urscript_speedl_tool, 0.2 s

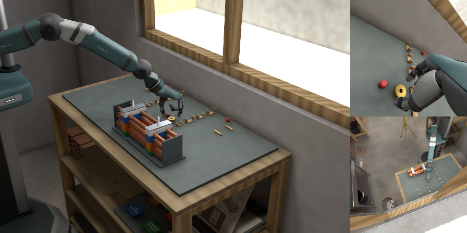R -19 805 1518, 0 100 0, 99 0 10, 27, tips 15 18 124, 16 76 126, 6 44 75. Base. Camera 853, 0 47 88, 100 1 0

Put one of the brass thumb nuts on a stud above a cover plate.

speedl(in_tool([-0.004, -0.001, 0.072, 0.00, 0.00, 0.00]), a=5)
rq_move(182)
set_thumb([0.000, 0.000, 0.000])
set_index([0.000, 0.000, 0.000])
set_middle([0.000, 0.000, 0.000])
set_base([0.000, 0.000, 0.00])
